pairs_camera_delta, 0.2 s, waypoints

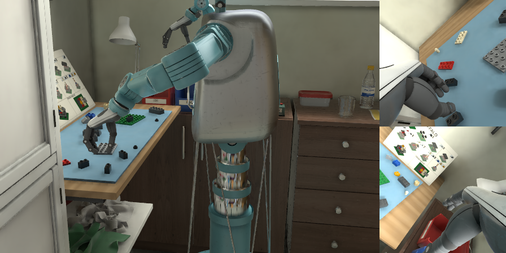R -55 -369 2125, 0 96 29, -99 -5 16, 96, tips 15 -12 123, 21 106 124, 4 106 125. L -268 68 1421, 0 96 29, 100 1 -3, 22, tips 15 -28 125, 21 -65 125, 5 -65 125. Base. Camera 557, 0 -96 -29

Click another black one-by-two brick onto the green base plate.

R: position x=+0 y=+0 z=+0 rotation rx=+0.1 ry=+0.0 rz=-0.1 | L: position x=+13 y=+19 z=-20 rotation rx=+0.1 ry=-0.7 rz=-0.2 grip=+1 thumb thumb_x=+0 thumb_y=+0 thumb_z=+0 index index_x=+0 index_y=+0 index_z=+0 middle middle_x=+0 middle_y=+0 middle_z=+0
